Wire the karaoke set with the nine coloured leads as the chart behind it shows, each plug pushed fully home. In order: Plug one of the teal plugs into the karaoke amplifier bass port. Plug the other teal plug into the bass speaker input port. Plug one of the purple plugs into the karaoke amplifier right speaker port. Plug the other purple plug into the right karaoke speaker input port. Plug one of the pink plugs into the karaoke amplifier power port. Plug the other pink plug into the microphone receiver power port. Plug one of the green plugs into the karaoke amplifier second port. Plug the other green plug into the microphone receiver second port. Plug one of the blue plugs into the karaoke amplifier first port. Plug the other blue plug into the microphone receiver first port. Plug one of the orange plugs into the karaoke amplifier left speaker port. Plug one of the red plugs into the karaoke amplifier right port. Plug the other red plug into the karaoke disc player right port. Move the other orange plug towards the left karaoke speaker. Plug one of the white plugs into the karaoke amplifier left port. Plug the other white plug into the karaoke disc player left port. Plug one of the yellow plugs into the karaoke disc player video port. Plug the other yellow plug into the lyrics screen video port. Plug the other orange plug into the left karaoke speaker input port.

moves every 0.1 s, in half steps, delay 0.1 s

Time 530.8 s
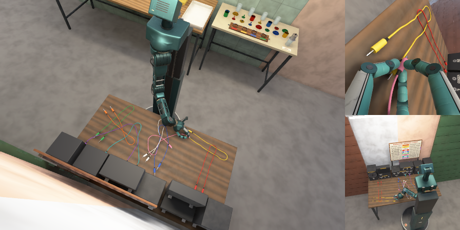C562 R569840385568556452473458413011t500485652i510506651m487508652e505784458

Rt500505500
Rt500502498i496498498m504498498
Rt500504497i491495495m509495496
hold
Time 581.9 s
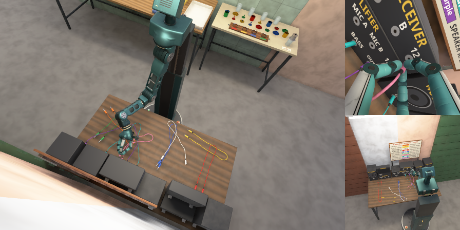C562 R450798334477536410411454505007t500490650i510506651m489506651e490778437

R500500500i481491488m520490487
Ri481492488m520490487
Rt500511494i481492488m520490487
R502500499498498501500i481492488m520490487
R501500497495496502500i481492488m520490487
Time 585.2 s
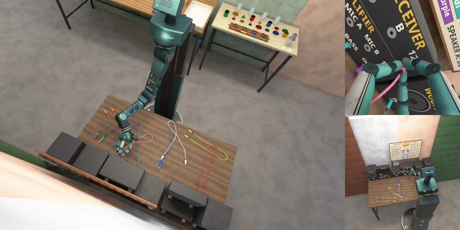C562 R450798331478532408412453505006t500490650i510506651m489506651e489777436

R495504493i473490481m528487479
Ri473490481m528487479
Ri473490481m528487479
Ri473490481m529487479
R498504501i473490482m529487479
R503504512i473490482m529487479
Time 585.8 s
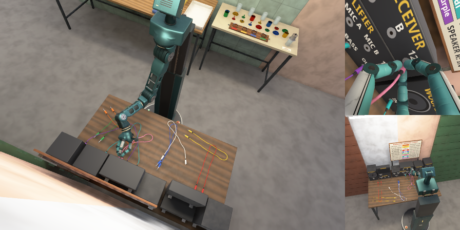C562 R450798331478532408412453505006t500490650i510506650m489506651e489777436

R504502514i473490481m529487478
R502502510i473490481m529487478
Ri473490481m529487478
Rt500516491i473490482m528487479
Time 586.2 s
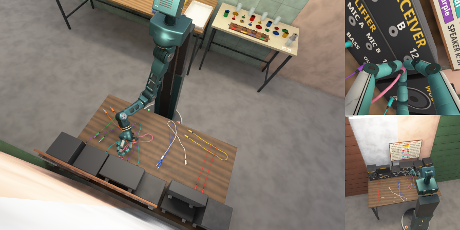C562 R450798333477532408412453505006t500490650i510506650m489506651e490778437

Rt500510495i480495489m522491486
R501502497500502500500i480495489m522491486
R501502497498504501500i480495489m522491486
R501502497498504501500i480494488m522491486
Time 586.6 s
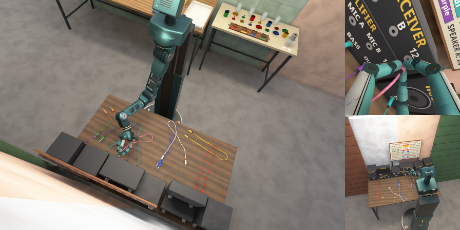C562 R450798333477532408412453505007t500490651i510506651m489506651e490778437

R499500498i480494488m522491486
R498500495i480495488m522491486
R496500491i480495488m522491486
R496500491i480495488m522491486
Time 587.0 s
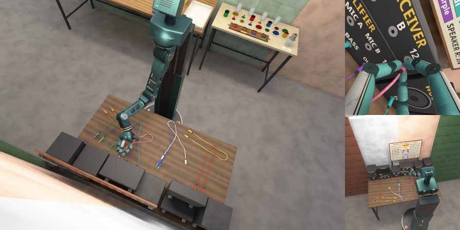C562 R450798332475532408412453507007t500490651i510506651m489506651e490778437

R494500492i479494488m523491485
R493500490t499513493i476493486m525489483
Rt499515491i474491483m528488480
Rt499517490i473490482m529487479
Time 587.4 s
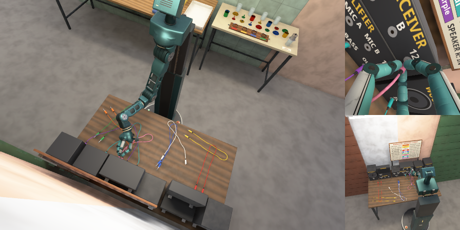C562 R450799332475532408412453507006t500490651i510506650m489506651e490777436

Ri473490481m529487478
Ri473490482m528487480
R499500498i473490482m528487480
R504500509i473490482m528488480
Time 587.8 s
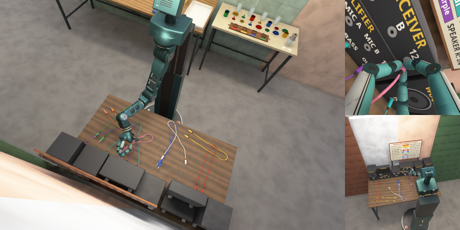C562 R450798332475532408412453507006t500490650i510506650m489506651e490778437

R505502511t499515491i473491482m528488480
Rt499509495i480495489m522492487
Ri480495489m522491486
Ri480495489m523491486
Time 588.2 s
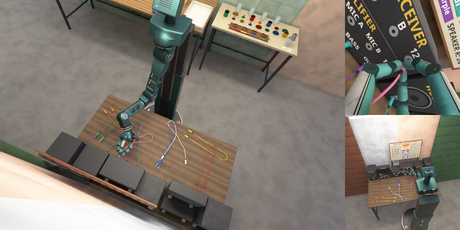C562 R450799333475532408412453507006t500490650i510506650m489506651e491778438

R500500500i480495489m523491486
R500500500496500502500i479495489m523491486
R499498498493500503500i479495489m523491486
Ri479495489m523491486
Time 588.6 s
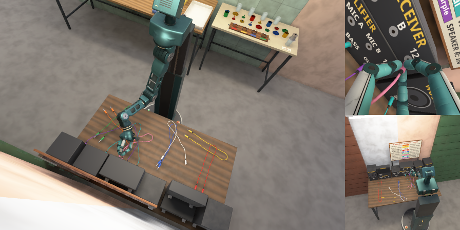C562 R450798333475531408412452508007t500490651i510506651m489506651e491778438

R498498496497498499500i479495488m523491485
R497498493i479495488m523491485
R496500491i479495488m523491485
R496500491i479495488m523491485
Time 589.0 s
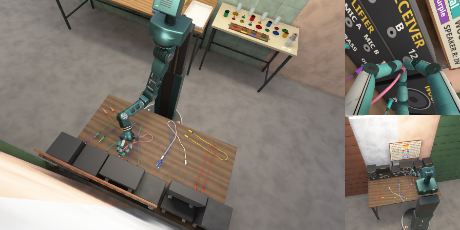C562 R450798332476528407413452508007t500490651i510506651m489506651e490778438

R496500491t499510494i479495488m523491485
Rt499513493i476493485m526489482
R497500493t499515491i474492483m528488479
Rt499516490i472491481m530487477
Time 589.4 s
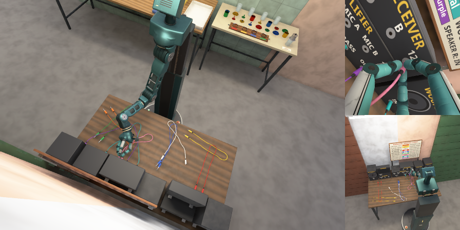C562 R450798331476528407413452508006t500490650i510506651m489506651e490778437

Ri472491481m529487478
Ri472491482m528488480
Ri473491482m528488480
R495500493i473491482m528488480
R492500491i472491482m528488480
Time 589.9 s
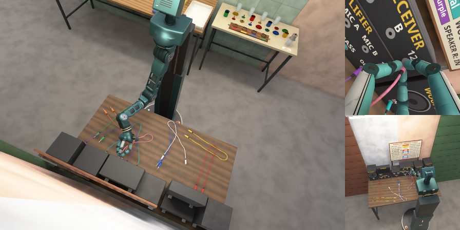C562 R450798331476528407413452508006t500490650i510506650m489506651e490778437

R491500489t499515491i472491482m528488480
R492500486i473491482m528488480
R491500484t499515491i473491482m528488480
R491502484t499515491i473491482m528488480
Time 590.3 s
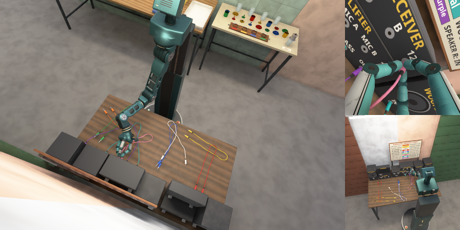C562 R449798331476528407412452508006t500490650i510506650m489506651e489777436

R491502484t499515491i473491482m528488480
Rt499515491i473492482m528488480
Rt499515491i473492482m528488480
Rt499515491i473492482m528488480
Rt499515491i473492483m528488480
Rt499515491i473492483m528488480
R489502485t499515491i473492483m528488480
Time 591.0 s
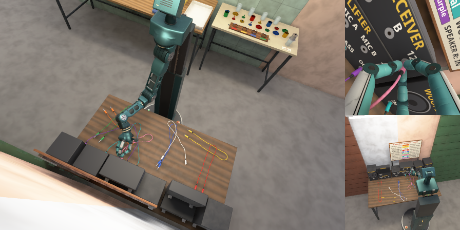C562 R449798330476528407412452508006t500490650i510506650m489506651e489777436

Ri473492483m528488480
R489502481i473492483m528488480
R490502482i473492483m528488480
R488502483t500518489i476486482m526485481
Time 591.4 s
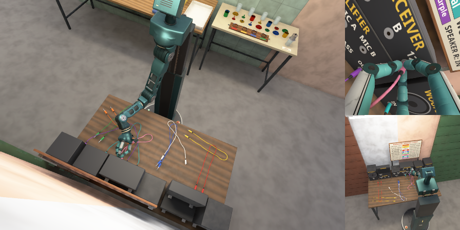C562 R449798329476528407412452508006t500490650i510506650m489506651e488777435

hold
R488504483
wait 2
R493504494t500510495i486492492m515491491
R496504502t500501500i498499500m502499500
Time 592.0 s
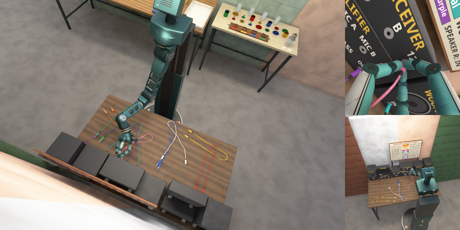C562 R449798329476528407413452508006t500490650i510506650m489506651e488777435

R497504503t500499500i501500500m499500500
R499500503t500499500
R501492506t500498499i501501499m499501499
R505480515t500498499i501501499m498501499
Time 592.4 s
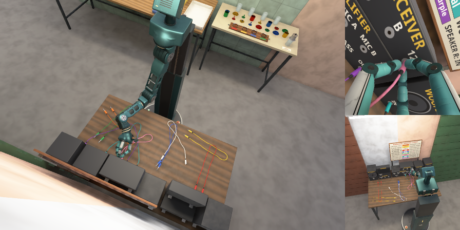C562 R449798330476528407413452508010t500488651i512507651m488507652e489777436

R510466528t500497499i502501500m498501499
R514456542t500500499i501500500
R501464563503504501500t500499501i501501501
R482480580506508499500t500497501i502501501m499501501
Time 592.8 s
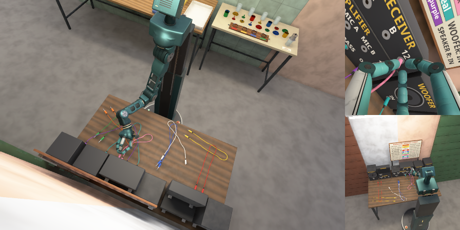C562 R450792336476528407413452508015t500485650i513507650m485508651e491779440

R462502582509510496500t500496502i503502502m498501502
R446520576511512495500
R436530569511514495500t500498501i502501501
R434534564511514495500
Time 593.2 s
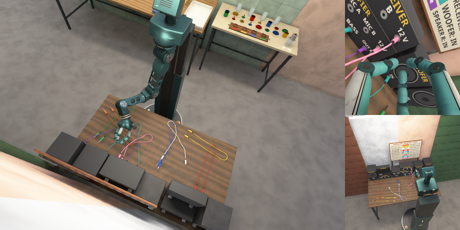C562 R443791353470535411412453512021t500482652i515509652m483510652e493781448

R434538564513514494500
R433538562513514494500i501501500
R431540561513516494500
R432540558511516495500
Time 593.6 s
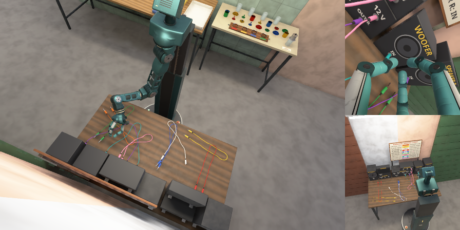C562 R428799367463543418412455517022t500481652i516509652m483510653e490781450

R441534550511512495500
R449530542509510496500
R462524532507508497500
R473516523505506498500
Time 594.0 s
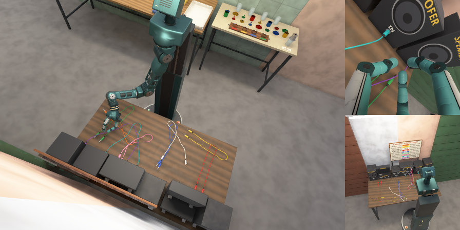C562 R415807378457551425412457521023t500481652i517510652m483510653e484779451

R485508511
hold
R500500500500502500500
hold
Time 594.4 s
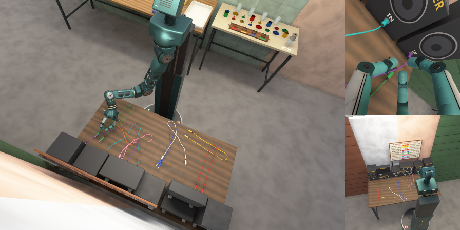C562 R411810382456553427412458523023t500481652i517510652m483510653e482779451

R502500499
R502510499e500510500
R500526500e500526500
R500542500e500538500
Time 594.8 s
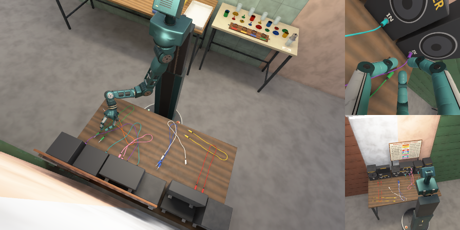C562 R411810381455553428412458523023t500481652i517510652m483510653e483779451

R500546500e500542500
R500542500e500542500
R500528500e497536499
R500512500e497520499
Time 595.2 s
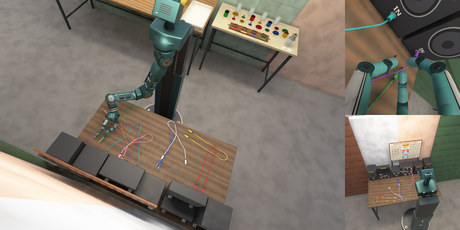C562 R411820382455553428412458523023t500481652i517510652m483510653e483788451

hold
hold
hold
hold
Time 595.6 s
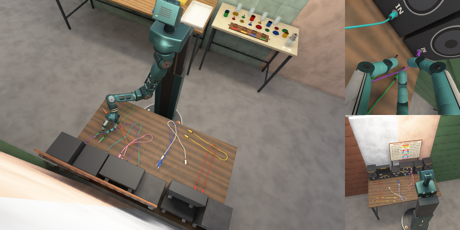C562 R411821382455553428412458523023t500481652i517510652m483510653e483791451

R487508510504502498500
R473516523507504495500
R457526536510508493500
R449532544512510493500
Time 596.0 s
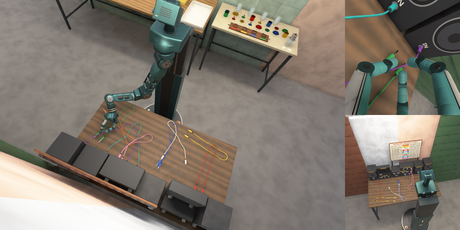C562 R407824385455556430412459524023t500481652i517510652m483510653e480790451

R452534541512510493500
R463534531510508493500
R477530521507504495500
R488524512504502498500
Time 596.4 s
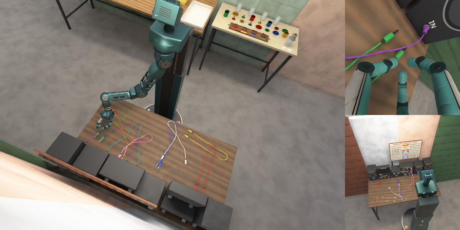C562 R398832393454564438411462526023t500481652i517510652m483510653e472786451

R495514504
R498504501
hold
hold
R497502488
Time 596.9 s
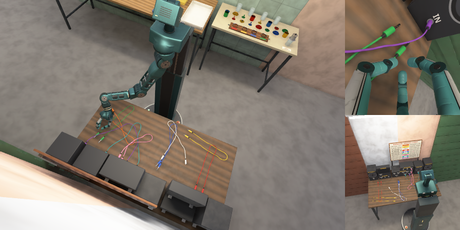C562 R397834394454564439412462526023t500481652i517510652m483510653e471786451

R493504475
R493504468502500499500
R493506470
R491512474
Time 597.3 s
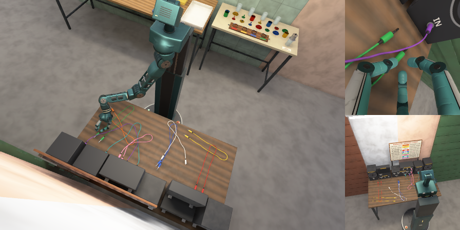C562 R396835389454565439411462526023t500481652i517510652m483510653e469784449

R489518479
R491522489
R496522495
R499516498
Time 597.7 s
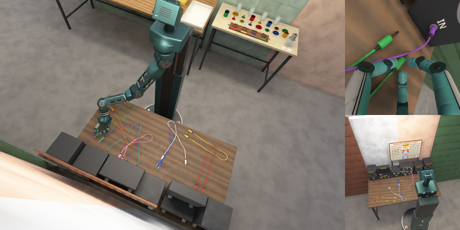C562 R394839385454565439411462526023t500481652i517510652m483510653e466782446

R501510497
R502506499
Rt500498501
Rm499500500
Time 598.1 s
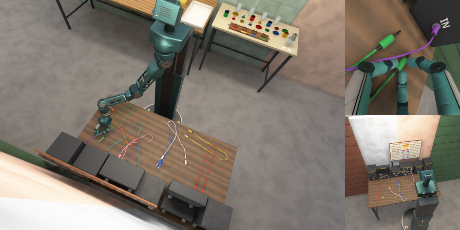C562 R394840385454564439411461526022t500482652i517510652m483510653e465781446

Rt500501501i498499500m502499500
Rt500503501i496498500m504497500
Rt500504501
Rt500504500i496498500m505497500
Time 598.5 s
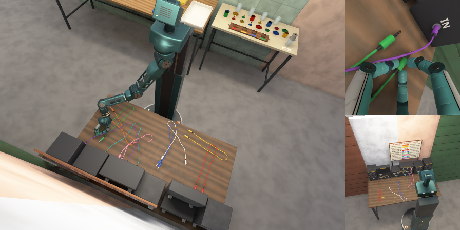C562 R394841385454565439411462526016t500485652i514508652m486508653e465781446

Rt500499500i496498500m500500499
Ri496498500m500500499
Rt500503499i498499499m505497498
Rt500507498i495497497m510494496
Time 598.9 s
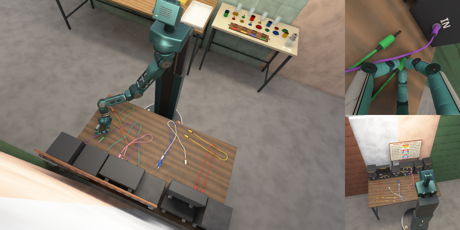C562 R394841385454565439411462526013t500485652i511506652m486508653e465781446

Rt500510496i492495494m513492493
Rm513492493
Rt500508496i497498498m511494494
R501500502t500509496m512493494
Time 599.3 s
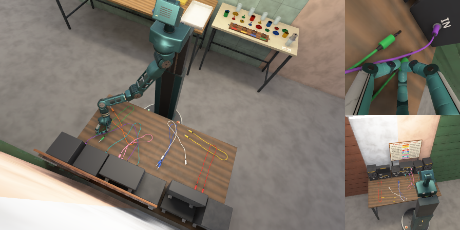C562 R394841385454565439411462526006t500486652i504503647m487507653e465781446

R501496502i498499499m513493493
R502494505t500508496i499500500m511494494
R505492507t500506497i502501501m509495495
R506492508
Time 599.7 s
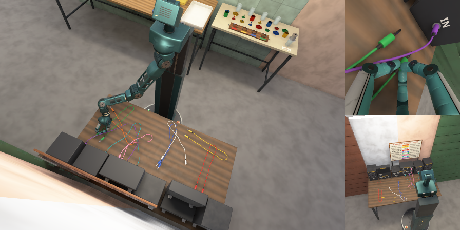C562 R394840386454565439411462526006t500486652i504502648m487507653e466782447

R506490508
R508488508t500505498i503502502m506496497
R505480507
R502470505
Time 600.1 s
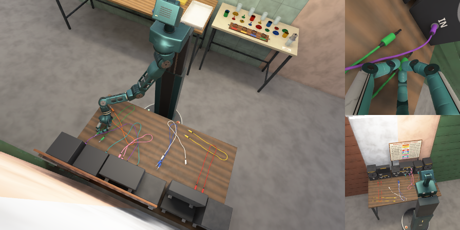C562 R396838387454565439411462526008t500486653i507504649m487507653e468783448

R502468504t500505498
R500478500
hold
hold
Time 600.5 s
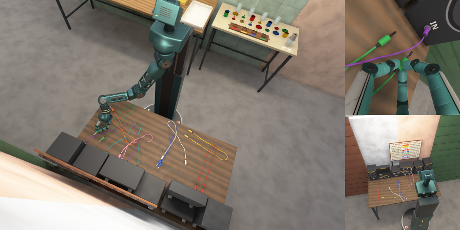C562 R396832388454565439411462526009t500486653i508505650m487508653e469784448

hold
R514496498
R529492496498500501500
R539492494498498501500
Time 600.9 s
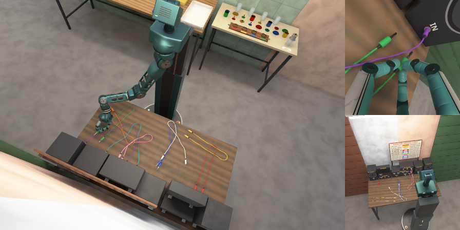C562 R398831387454565439411462526009t500486653i508505650m487508653e472786449

R542494492
R536498493
R524500494
R512502497497498499500
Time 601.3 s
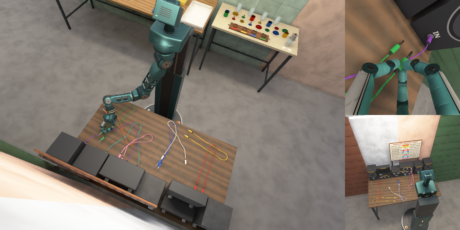C562 R406831386454564438411462526009t500486653i508505650m487508653e478789450

hold
R500500500500500500500
hold
hold
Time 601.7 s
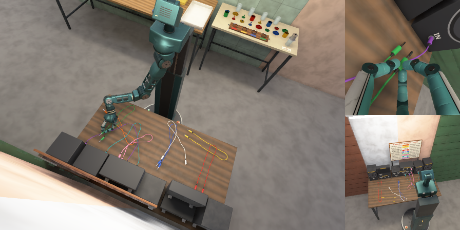C562 R406831386455564438411462525009t500486653i508505650m487508653e478789450

hold
R496502486
R492506473
R490510463
R486510458
